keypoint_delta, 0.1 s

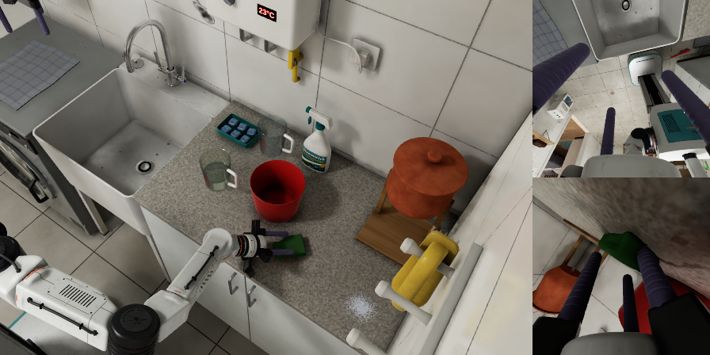R 64 1311 676, 82 50 26, -50 86 -9, 57. L -704 841 1179, 0 100 0, 82 0 -58, 116. Camera 1344, 0 81 59, 100 0 0

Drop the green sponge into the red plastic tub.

R500501500498503499503495500 L499500500501499499501500499
